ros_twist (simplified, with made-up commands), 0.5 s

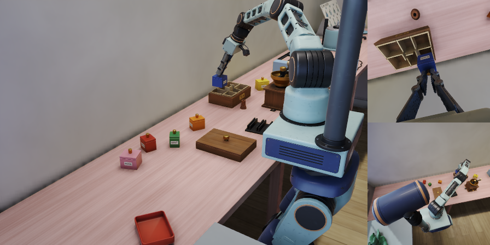R 585 -533 941, 45 -3 -89, 6 100 0, 12. Base. Camera -217 1052 1504, 49 -76 -43, -85 -53 -3

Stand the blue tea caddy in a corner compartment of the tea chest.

twist: {linear: {x: 0.000, y: -0.001, z: -0.013}, angular: {x: 0.01, y: -0.01, z: -0.01}}
gripper: {position: 0.000}
cmd_vel: {linear: {x: 0.000, y: 0.000}, angular: {z: 0.000}}
